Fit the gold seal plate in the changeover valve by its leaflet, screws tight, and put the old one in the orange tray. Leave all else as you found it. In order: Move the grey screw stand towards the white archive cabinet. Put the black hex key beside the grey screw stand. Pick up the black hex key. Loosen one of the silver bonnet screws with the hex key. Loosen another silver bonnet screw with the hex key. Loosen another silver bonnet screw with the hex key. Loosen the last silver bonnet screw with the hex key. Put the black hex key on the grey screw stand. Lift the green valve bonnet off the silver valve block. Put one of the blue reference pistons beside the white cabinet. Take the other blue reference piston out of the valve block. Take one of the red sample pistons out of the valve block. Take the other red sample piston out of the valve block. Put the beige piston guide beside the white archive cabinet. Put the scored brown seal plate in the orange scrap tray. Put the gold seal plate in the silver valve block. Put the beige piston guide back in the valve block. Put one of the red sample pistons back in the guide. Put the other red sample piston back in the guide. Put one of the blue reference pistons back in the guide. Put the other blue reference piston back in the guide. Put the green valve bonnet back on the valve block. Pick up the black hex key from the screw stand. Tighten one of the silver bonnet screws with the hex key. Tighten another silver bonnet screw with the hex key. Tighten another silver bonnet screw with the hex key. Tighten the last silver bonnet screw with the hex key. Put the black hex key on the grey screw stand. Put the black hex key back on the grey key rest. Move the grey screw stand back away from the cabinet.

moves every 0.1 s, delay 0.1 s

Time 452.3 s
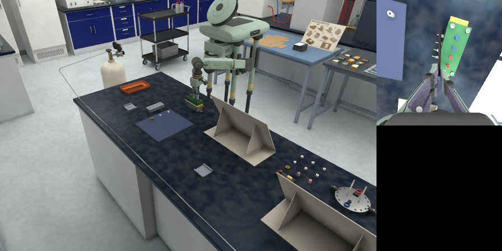C534 R516731678500600500566500575004e601683704

R503500501500555499500e500506498
R503500501500555499500e502498502
R504501500500556500500e502500502
R504501499500556500500e503499503
R504501499500557500500e501501501
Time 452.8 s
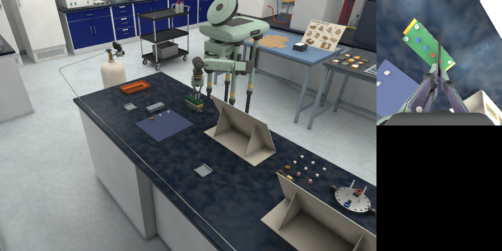C534 R517731678500600500599500483004e602687704

R503500498500556500500e501498502
R503500497500555500500e501499501
R502500497500551500500
R501500497500545499500e500498500
R501500497499542499500e499496501
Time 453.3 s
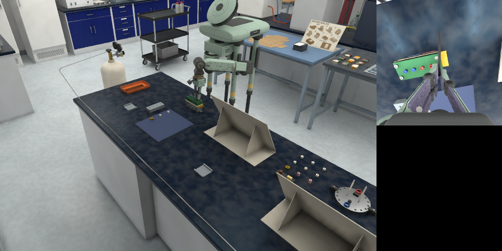C534 R519731677499600500538501407004e603688704

R500500498499542500500e500502499
R500500497500543500500e500498500
R500500497500543500500
R499500498499542500500e499501499
R499500498499543500500e499495501
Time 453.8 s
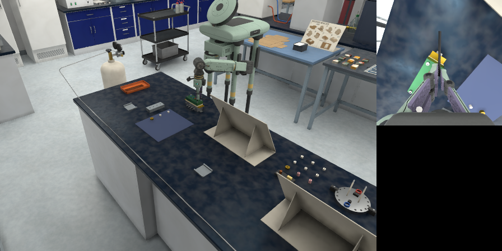C534 R519731676500600501462501408004e603688704

R498500498500542500500
R498500498500542500500e498499499
R498500498500542500500e498496500
R498500499500542500500
R497500499499543500500e498498499
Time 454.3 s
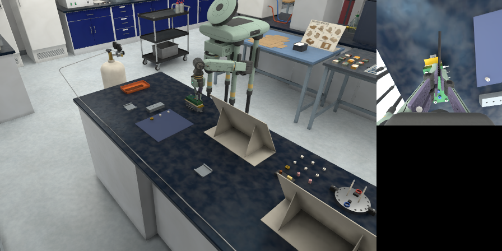C534 R518731675500600500408500461004e602687703

R497500500500542500500e498496500
R498500500500543500500
R498500501500543500500e499504498
R498500501500533501500e500494502
R501500500500487500500e500501500
